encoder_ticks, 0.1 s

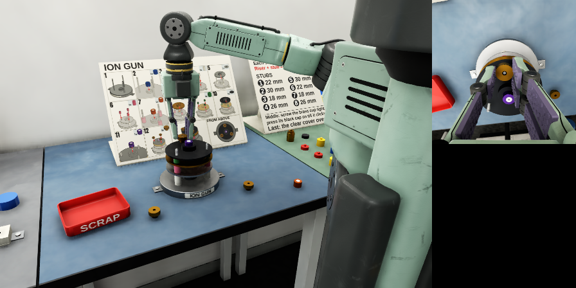R joints 36 102 -77 98 104 -101 -112, 711 127 127, 0 0 -100, -6 -100 0, 22. Torso joints 597. Base. Camera -15 299 418, 86 -31 -40, -34 -94 1
2454,3209,1169,3161,3232,902,777,22,597,0,0,2048

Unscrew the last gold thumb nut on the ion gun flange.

2453,3208,1170,3160,3231,900,453,17,597,0,0,2048
